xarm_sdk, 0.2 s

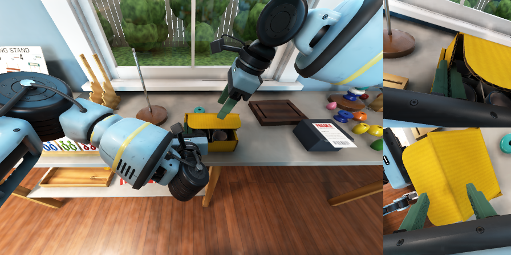R 534 -90 194, 7 31 -95, 99 -17 2, 61. L 545 15 101, 98 4 -20, 5 -100 4, 2. Base. Head 0 46. Camera 227 0 422, 70 0 -72, 0 -100 0
right.set_servo_cartesian([534.0, -89.6, 194.3, 178.8, -18.3, 80.7])
right.set_gripper_position(475)
left.set_servo_cartesian([544.8, 15.0, 101.5, 169.7, -78.0, 12.7])
left.set_gripper_position(17)
base.move(0.0, 0.0, 0.0)
head.move(0.0, 45.8)

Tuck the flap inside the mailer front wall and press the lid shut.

right.set_servo_cartesian([536.4, -64.8, 177.5, 182.6, -14.0, 89.6])
left.set_servo_cartesian([545.6, 15.6, 101.0, 169.8, -77.9, 12.8])
left.set_gripper_position(0)
base.move(-0.1, 0.0, 0.0)
